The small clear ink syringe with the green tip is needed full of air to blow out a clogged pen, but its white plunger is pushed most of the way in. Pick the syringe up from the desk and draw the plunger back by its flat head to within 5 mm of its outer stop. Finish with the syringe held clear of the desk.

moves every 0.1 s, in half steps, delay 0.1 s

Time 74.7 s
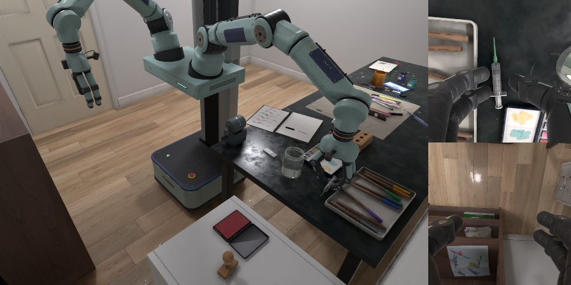C536 R374622496500600500565500424107t500434677i515564678m485564678e394527579 L595665418500600500425500566026t500525676i515476678m485476678e546558483

L500512500
L500512500
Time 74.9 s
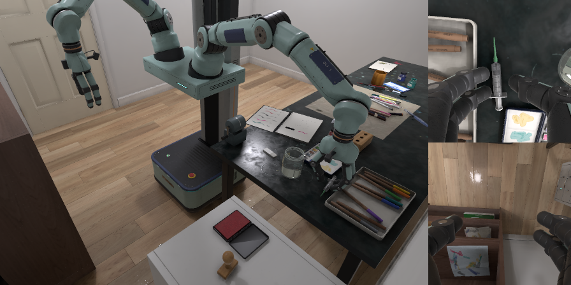C536 R374622496500600500565500424107t500434677i515564678m485564678e394527579 L595666418500600500425500566026t500525676i515476678m485476678e546559482

L500510500
L499512502
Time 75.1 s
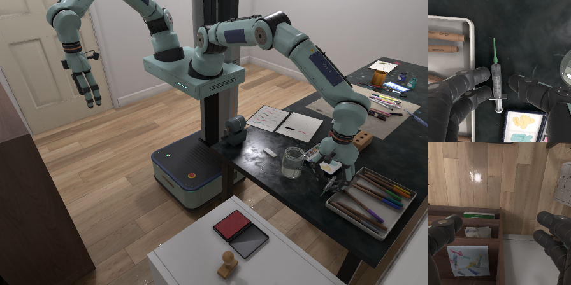C536 R374622496500600500565500424107t500434677i515564678m485564678e394527579 L595667418500600500425500566026t500525676i515477678m485476678e547560482

L499512502
L500512500
